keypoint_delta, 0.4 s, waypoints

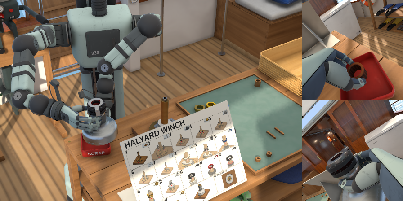R -176 885 1151, 97 7 24, 24 0 -97, 44, tips 12 11 104, 17 67 105, 3 68 105, -10 69 102. L -216 1118 1310, -35 93 -13, -34 1 94, 22, tips 12 -15 104, 13 -61 105, 6 -38 53, -8 -37 47. Base. Camera 1172, 0 59 81, 100 0 0

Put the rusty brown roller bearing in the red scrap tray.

R500499500503500486496500514t505538488i500478495m500488497r500494500 L500528500505501487495501515t501490498i501510498m500500500r500500500 B500500500
